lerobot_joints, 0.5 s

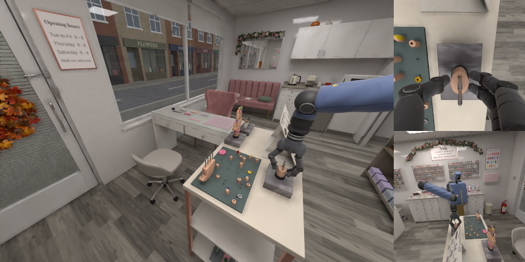R joints 125 33 -127 107 -66 22 -93, 753 -208 931, 0 0 -100, -30 -95 0, 40, tips 0 -32 177, 15 31 178, -15 31 178. Torso joints 568. Camera 142 26 1412, 83 30 -47, 34 -94 -1
{"j1.pos": 124.8, "j2.pos": 33.4, "j3.pos": -127.3, "j4.pos": 107.2, "j5.pos": -65.9, "j6.pos": 22.2, "j7.pos": -93.4, "grip.pos": 26, "thumb_x.pos": 0.0, "thumb_y.pos": -32.0, "thumb_z.pos": 176.9, "index_x.pos": 15.2, "index_y.pos": 31.0, "index_z.pos": 178.2, "middle_x.pos": -15.2, "middle_y.pos": 30.6, "middle_z.pos": 178.0, "t1.pos": 568.5}

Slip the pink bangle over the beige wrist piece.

{"j1.pos": 127.0, "j2.pos": 33.5, "j3.pos": -126.3, "j4.pos": 106.8, "j5.pos": -67.8, "j6.pos": 24.5, "j7.pos": -94.1, "grip.pos": 26, "thumb_x.pos": 0.0, "thumb_y.pos": -31.6, "thumb_z.pos": 176.8, "index_x.pos": 15.2, "index_y.pos": 30.5, "index_z.pos": 178.2, "middle_x.pos": -15.2, "middle_y.pos": 29.9, "middle_z.pos": 177.9, "t1.pos": 568.4}
